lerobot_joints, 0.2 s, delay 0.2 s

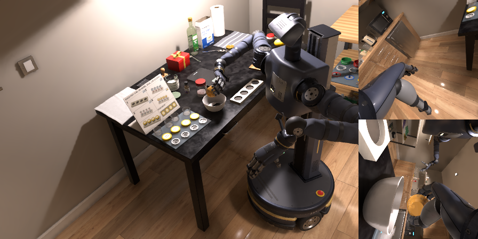R joints 100 119 -119 132 163 -42 -162, 358 -291 870, 85 36 -37, -28 93 26, 56, tips 15 10 124, 21 81 125, 3 82 125, -13 76 121, -28 77 109. L joints 47 99 -31 121 93 -65 18, 430 400 940, 0 0 -100, -99 17 0, 96, tips 15 12 123, 21 -106 124, 4 -106 125, -13 -107 122, -28 -104 102. Torso joints 532. Base. Camera 875 1123 1875, -16 -77 -61, -94 31 -15
{"right_j1.pos": 100.0, "right_j2.pos": 118.7, "right_j3.pos": -118.8, "right_j4.pos": 131.5, "right_j5.pos": 163.3, "right_j6.pos": -42.2, "right_j7.pos": -162.2, "right_grip.pos": 59, "right_thumb_x.pos": 15.1, "right_thumb_y.pos": 10.3, "right_thumb_z.pos": 124.2, "right_index_x.pos": 21.4, "right_index_y.pos": 81.2, "right_index_z.pos": 125.2, "right_middle_x.pos": 3.4, "right_middle_y.pos": 81.9, "right_middle_z.pos": 125.5, "right_ring_x.pos": -12.9, "right_ring_y.pos": 76.0, "right_ring_z.pos": 120.9, "right_little_x.pos": -27.7, "right_little_y.pos": 77.1, "right_little_z.pos": 109.2, "left_j1.pos": 47.4, "left_j2.pos": 99.3, "left_j3.pos": -31.4, "left_j4.pos": 121.4, "left_j5.pos": 93.0, "left_j6.pos": -65.1, "left_j7.pos": 18.5, "left_grip.pos": 100, "left_thumb_x.pos": 15.1, "left_thumb_y.pos": 12.0, "left_thumb_z.pos": 123.1, "left_index_x.pos": 21.1, "left_index_y.pos": -105.7, "left_index_z.pos": 124.2, "left_middle_x.pos": 4.0, "left_middle_y.pos": -106.2, "left_middle_z.pos": 125.3, "left_ring_x.pos": -12.5, "left_ring_y.pos": -106.9, "left_ring_z.pos": 121.6, "left_little_x.pos": -28.1, "left_little_y.pos": -104.4, "left_little_z.pos": 102.2, "t1.pos": 531.6, "forward.pos": 0.0, "left.pos": 0.0, "turn_left.pos": 0.0}

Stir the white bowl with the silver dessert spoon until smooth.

{"right_j1.pos": 100.0, "right_j2.pos": 118.7, "right_j3.pos": -118.8, "right_j4.pos": 131.5, "right_j5.pos": 163.4, "right_j6.pos": -42.2, "right_j7.pos": -162.2, "right_grip.pos": 43, "right_thumb_x.pos": 15.4, "right_thumb_y.pos": 27.9, "right_thumb_z.pos": 122.2, "right_index_x.pos": 20.9, "right_index_y.pos": 71.7, "right_index_z.pos": 124.3, "right_middle_x.pos": 4.0, "right_middle_y.pos": 74.2, "right_middle_z.pos": 124.0, "right_ring_x.pos": -12.7, "right_ring_y.pos": 74.4, "right_ring_z.pos": 120.5, "right_little_x.pos": -27.7, "right_little_y.pos": 77.5, "right_little_z.pos": 109.2, "left_j1.pos": 47.4, "left_j2.pos": 99.3, "left_j3.pos": -31.4, "left_j4.pos": 121.4, "left_j5.pos": 93.0, "left_j6.pos": -65.1, "left_j7.pos": 18.4, "left_grip.pos": 100, "left_thumb_x.pos": 15.1, "left_thumb_y.pos": 12.0, "left_thumb_z.pos": 123.1, "left_index_x.pos": 21.1, "left_index_y.pos": -105.7, "left_index_z.pos": 124.2, "left_middle_x.pos": 4.0, "left_middle_y.pos": -106.2, "left_middle_z.pos": 125.3, "left_ring_x.pos": -12.5, "left_ring_y.pos": -106.9, "left_ring_z.pos": 121.5, "left_little_x.pos": -28.1, "left_little_y.pos": -104.4, "left_little_z.pos": 102.2, "t1.pos": 531.7, "forward.pos": 0.0, "left.pos": 0.0, "turn_left.pos": 0.0}
